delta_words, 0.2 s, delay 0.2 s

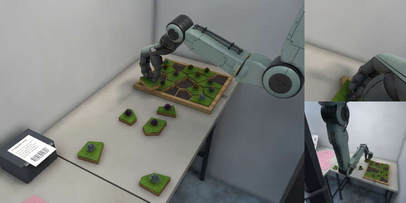R 6 571 945, -1 100 0, -56 0 83, 25, tips 20 33 149, 31 77 150, 8 77 150, -13 50 69. Base. Camera 671, 1 59 80, 100 -2 0

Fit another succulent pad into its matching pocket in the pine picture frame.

R right 68 down 1 away 33 cw 37 tipright 1 close 15t500507499i499496499m500498499r500500500
